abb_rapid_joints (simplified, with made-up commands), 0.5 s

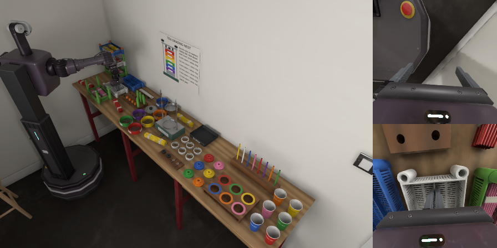R joints 92 50 -125 81 -57 6 66, 505 -352 802, 0 0 -100, -84 54 -1, 3. L joints 8 21 -119 31 3 -8 117, 74 293 393, 0 0 -100, 0 100 0, 110. Torso joints 745. Base. Camera -1234 -1417 2101, 73 18 -66, 24 -97 0
T_ROB_R: MoveAbsJ [91.7,49.5,-125.1,81.0,-56.6,5.7,65.8], v10, fine, tool0;
T_ROB_R: g_MoveTo 2.6;
T_ROB_L: MoveAbsJ [8.1,20.9,-119.3,30.6,3.0,-8.4,116.8], v10, fine, tool0;
T_ROB_L: g_MoveTo 110.0;
Set_torso [745.1];
Set_base [0.0,0.0,0.0];

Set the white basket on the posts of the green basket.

T_ROB_R: MoveAbsJ [95.7,51.9,-123.9,84.4,-60.9,5.8,66.0], v40, fine, tool0;
T_ROB_R: g_MoveTo 0.0;
T_ROB_L: MoveAbsJ [8.0,20.9,-119.3,30.5,3.0,-8.4,116.8], v10, fine, tool0;
